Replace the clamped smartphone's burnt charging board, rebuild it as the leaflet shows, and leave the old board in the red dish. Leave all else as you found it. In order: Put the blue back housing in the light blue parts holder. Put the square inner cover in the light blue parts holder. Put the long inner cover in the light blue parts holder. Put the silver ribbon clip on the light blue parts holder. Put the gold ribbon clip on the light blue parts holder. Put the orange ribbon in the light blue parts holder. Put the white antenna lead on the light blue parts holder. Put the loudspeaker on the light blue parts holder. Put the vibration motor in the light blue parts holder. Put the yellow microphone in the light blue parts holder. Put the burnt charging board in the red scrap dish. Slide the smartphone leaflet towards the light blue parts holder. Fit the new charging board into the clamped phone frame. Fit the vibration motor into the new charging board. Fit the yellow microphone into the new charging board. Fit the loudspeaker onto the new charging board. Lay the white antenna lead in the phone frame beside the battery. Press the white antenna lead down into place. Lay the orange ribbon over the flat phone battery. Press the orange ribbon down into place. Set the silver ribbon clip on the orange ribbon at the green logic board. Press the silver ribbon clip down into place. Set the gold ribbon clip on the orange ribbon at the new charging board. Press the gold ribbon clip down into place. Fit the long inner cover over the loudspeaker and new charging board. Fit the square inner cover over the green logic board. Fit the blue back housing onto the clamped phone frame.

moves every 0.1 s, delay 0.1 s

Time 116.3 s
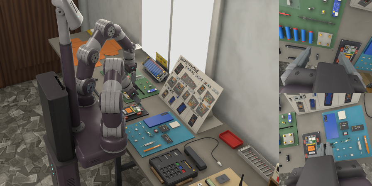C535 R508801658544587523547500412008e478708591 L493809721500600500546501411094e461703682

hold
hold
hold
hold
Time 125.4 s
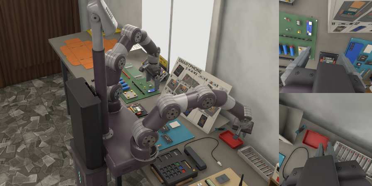C535 R641819610517589541592500460016e575730570 L527809710500600500546500411094e495705669

R484504524505486499500
R484504525506485499500
R483504525507485500500
R483504525507485500500
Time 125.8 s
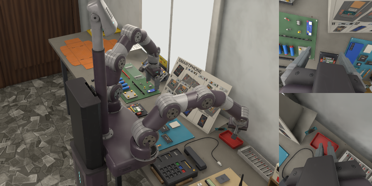C535 R635821621509586551598501480016e575734573 L527809710500600500546500411094e495705669

R483504525506485499500
R483506526506485499500
R484509527506486499500
R487515525505490499500
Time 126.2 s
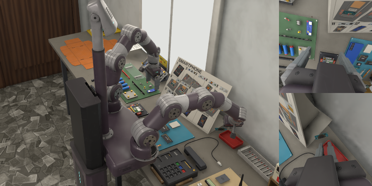C535 R628824633497581559600501503016e576739577 L527809710500600500546500411094e495705669

R491519521503495500500
R495516514501498500500
R498510507
R499504503
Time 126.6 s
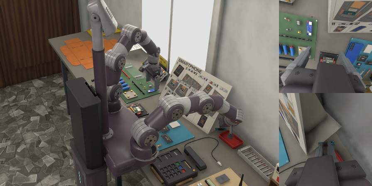C535 R624832643491578562599500514016e577749582 L527809710500600500546500411094e495705669

hold
hold
hold
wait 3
R499504501501500501500
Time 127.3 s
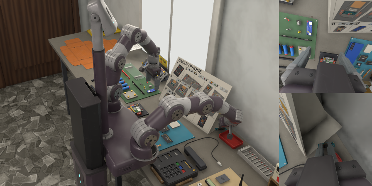C535 R624832643492578562599500513016e577749582 L527809710500600500546500411094e495705669

R499508504501500503500
R499508504
R499505503
R499503501
